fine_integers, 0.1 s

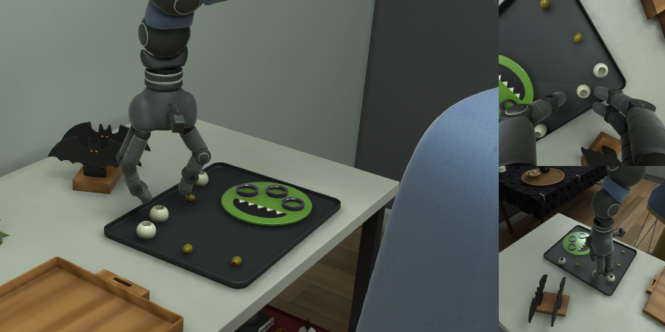R 704 198 73, 0 0 -100, 9 100 0, 49, tips 0 -40 177, 15 31 178, -15 31 178. Camera -434 597 670, 82 -40 -42, -42 -91 6
70427,19831,7268,1375,31369,13,4858,0,-4010,17679,1517,3098,17811,-1517,3098,17811

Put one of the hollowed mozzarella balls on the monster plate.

70401,19843,6925,1353,31348,17,4026,0,-3710,17579,1517,2698,17711,-1517,2698,17711
